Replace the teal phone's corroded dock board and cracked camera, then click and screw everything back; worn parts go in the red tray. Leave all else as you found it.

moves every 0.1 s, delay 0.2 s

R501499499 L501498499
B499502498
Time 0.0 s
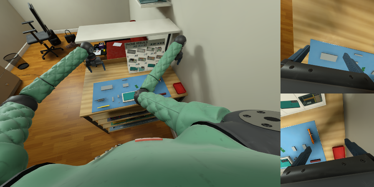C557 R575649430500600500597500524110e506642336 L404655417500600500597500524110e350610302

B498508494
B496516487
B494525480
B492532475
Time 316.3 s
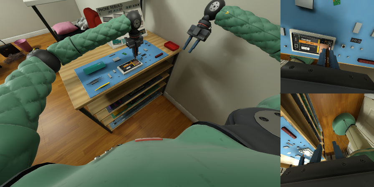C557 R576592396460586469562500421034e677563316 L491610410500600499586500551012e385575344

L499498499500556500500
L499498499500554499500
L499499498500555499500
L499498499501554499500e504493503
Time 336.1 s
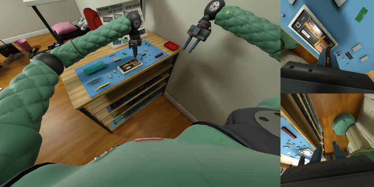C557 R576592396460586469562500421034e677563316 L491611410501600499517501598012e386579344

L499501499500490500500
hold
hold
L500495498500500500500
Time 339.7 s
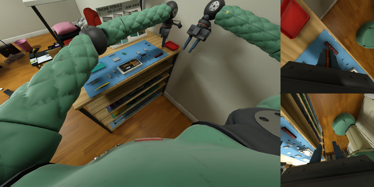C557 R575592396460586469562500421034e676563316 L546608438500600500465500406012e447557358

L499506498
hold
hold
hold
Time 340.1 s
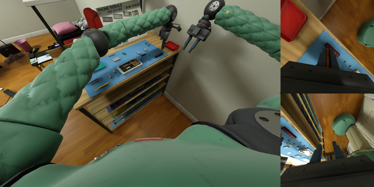C557 R575592396460586469562500421034e676563316 L547612438500600500463500407012e448559357

hold
hold
hold
hold
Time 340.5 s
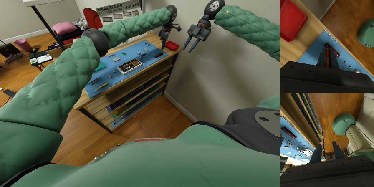C557 R575592396460586469562500421034e676563316 L547612438500600500463500407012e448559357

hold
L499499499
hold
L500500498
L500499498
hold
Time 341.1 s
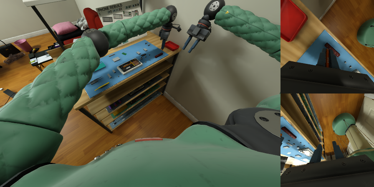C557 R575592396460586469562500421034e676563316 L546612438500600500464500407012e448559357

hold
L499498499
hold
L499497498
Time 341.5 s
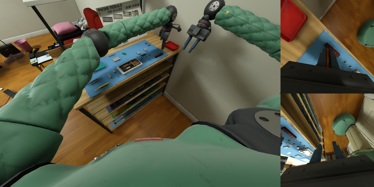C557 R575592396460586469562500421034e676563316 L547612438500600500464500407012e448559357

hold
hold
hold
hold
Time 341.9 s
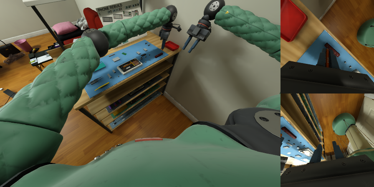C557 R575592396460586469562500421034e676563316 L547612438500600500464500407012e448559357

L499497499501501500500
hold
hold
hold
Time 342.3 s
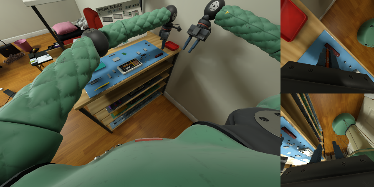C557 R575592396460586469562500421034e676563316 L547612438500600500463500407012e448559357

L499499499
L500500499
L500500498
L499500498
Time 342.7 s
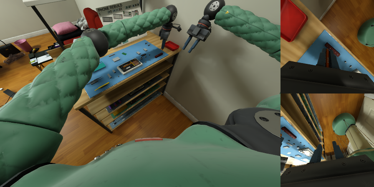C557 R575592396460586469562500421034e676563316 L546612439500600501463500407012e448559357

hold
hold
L499498499
L500496499
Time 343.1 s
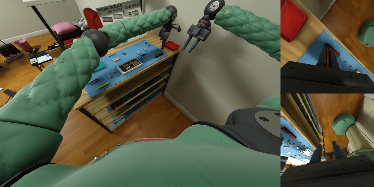C557 R575592396460586469562500421034e676563316 L547612439500600501463500407012e448560357

L500496498
hold
hold
hold
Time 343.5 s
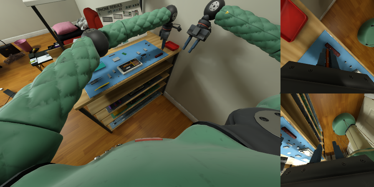C557 R575592396460586469562500421034e676563316 L547612438500600500463500407012e448559357

hold
L499499499
hold
hold
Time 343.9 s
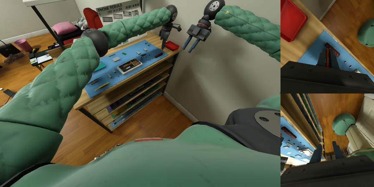C557 R575592396460586469562500421034e676563316 L547611438500600501463500407012e448559357

hold
hold
hold
hold
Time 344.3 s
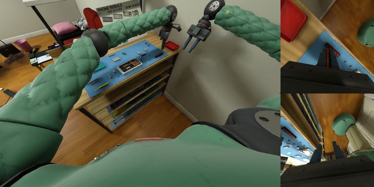C557 R575592396460586469562500421034e676563316 L547612438500600501463500407012e448559357

hold
hold
L499497498
L499497498500500499500
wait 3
L499500498
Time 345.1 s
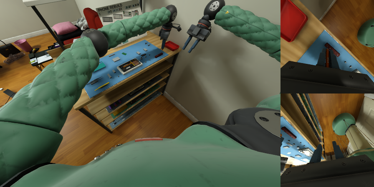C557 R575592396460586469562500421034e676563316 L547611438500600500463501407012e447560357

L499501498
hold
L499500499
hold
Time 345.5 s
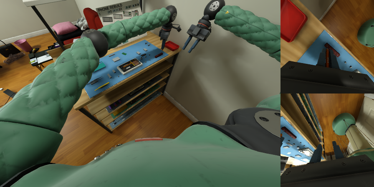C557 R575592396460586469562500421034e676563316 L546612438500600500463500407012e447560357

hold
L499498499
L499496499
hold
